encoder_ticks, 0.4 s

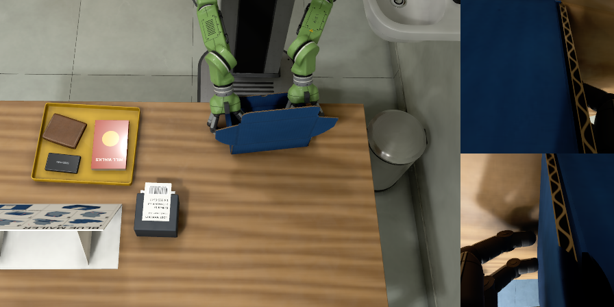R joints -10 -25 32 93 20 -74 -68, 516 -118 833, 60 11 -79, -16 99 2, 15, tips 19 -8 128, 18 22 128, -18 16 128, -18 -5 130. L joints -21 -34 41 92 3 -78 -35, 478 121 835, 60 9 -80, -16 99 -1, 5, tips 18 14 130, 18 -7 129, -18 -8 129, -18 13 130. Torso joints 742. Base. Camera 1250 -185 2399, -40 4 -92, 1 100 4
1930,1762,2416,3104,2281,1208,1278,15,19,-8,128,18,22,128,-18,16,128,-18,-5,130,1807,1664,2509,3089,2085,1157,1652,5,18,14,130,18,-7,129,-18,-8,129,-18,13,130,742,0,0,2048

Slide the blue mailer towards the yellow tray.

1917,1764,2390,3090,2245,1262,1275,15,19,-8,127,18,22,128,-18,11,126,-18,5,125,1799,1657,2485,3091,2048,1209,1658,0,18,9,127,18,-1,125,-18,-2,126,-18,5,125,739,0,0,2048
